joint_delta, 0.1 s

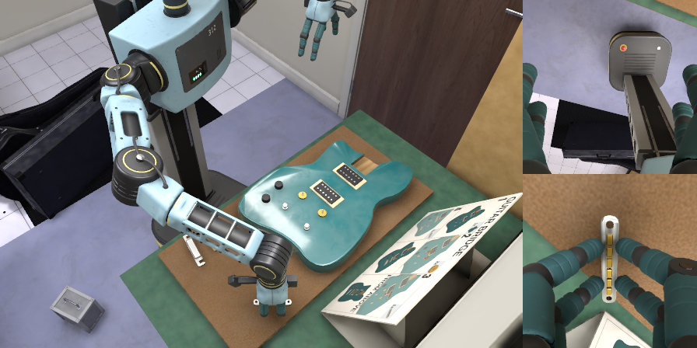R joints 96 47 -115 60 -76 74 66, 573 -402 61, 0 0 -100, -54 84 0, 8, tips 19 -12 131, 19 12 131, -19 12 131, -19 -13 131. L joints 140 61 -110 123 -57 98 -30, 350 216 300, 0 0 -100, 0 -100 0, 112, tips 19 66 131, 19 -66 131, -19 -66 131, -19 66 131. Torso joints 699. Base. Camera 765 -709 1016, -34 50 -80, 85 53 -3

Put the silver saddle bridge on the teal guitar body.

R555508504597487535600492t500510496i500484493m500484493r500515494 B500500500
